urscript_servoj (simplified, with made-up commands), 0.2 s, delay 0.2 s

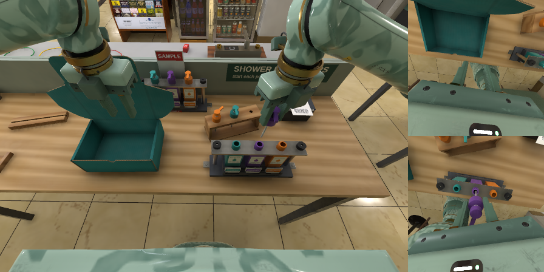R joints 86 40 -67 119 141 -137 -73, 410 -161 1046, 1 0 -100, 36 -93 0, 31. L joints 98 47 -80 118 139 -123 -71, 417 192 1060, 0 0 -100, -9 -100 0, 36. Torso joints 329. Base. Head 0 55. Camera 141 0 1354, 57 0 -82, 0 -100 0
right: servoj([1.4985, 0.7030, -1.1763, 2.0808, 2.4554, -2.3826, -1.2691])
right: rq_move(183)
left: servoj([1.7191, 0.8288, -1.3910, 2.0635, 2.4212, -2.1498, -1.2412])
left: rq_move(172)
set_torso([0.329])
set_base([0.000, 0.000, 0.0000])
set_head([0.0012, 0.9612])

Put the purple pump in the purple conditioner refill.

right: servoj([1.4730, 0.7037, -1.1639, 2.1078, 2.4642, -2.3969, -1.3874])
right: rq_move(206)
left: servoj([1.7210, 0.8287, -1.3911, 2.0638, 2.4227, -2.1506, -1.2402])
